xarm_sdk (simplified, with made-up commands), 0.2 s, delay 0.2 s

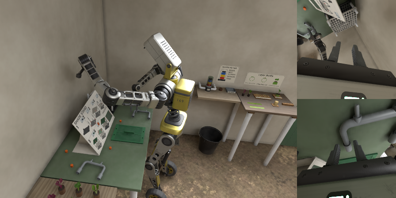R 344 -64 36, -12 45 -89, -97 -26 0, 36. L 555 190 452, 25 -58 -77, 85 -24 46, 32. Base. Camera -225 1187 1073, 28 -79 -55, -93 -37 6
right.set_servo_cartesian([344.0, -64.3, 36.4, -179.8, 27.7, -74.7])
right.set_gripper_position(282)
left.set_servo_cartesian([554.6, 189.7, 451.9, 149.2, 25.8, 59.7])
left.set_gripper_position(249)
base.move(0.0, 0.0, 0.0)

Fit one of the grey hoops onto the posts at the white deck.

right.set_servo_cartesian([343.7, -64.3, 18.2, -179.7, 27.7, -74.7])
left.set_servo_cartesian([554.7, 189.6, 451.7, 149.3, 25.8, 59.7])
base.move(0.1, 0.0, 0.0)
